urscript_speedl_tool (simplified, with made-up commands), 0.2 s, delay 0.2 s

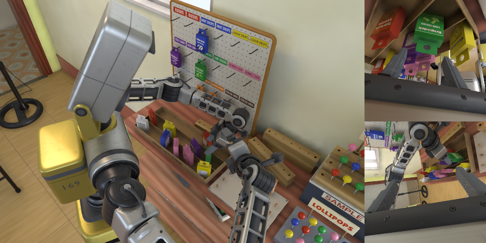R 148 647 540, -11 47 88, 44 81 -38, 110. L 101 881 748, -50 86 10, -19 0 -98, 66. Base. Camera 1002, -1 70 71, 100 1 0

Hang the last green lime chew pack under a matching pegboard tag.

right: speedl(in_tool([0.000, 0.000, 0.000, 0.00, 0.00, 0.00]), a=5)
right: rq_move(0)
left: speedl(in_tool([0.055, -0.002, 0.093, 0.00, 0.00, 0.00]), a=5)
left: rq_move(101)
set_base([0.000, 0.000, 0.00])
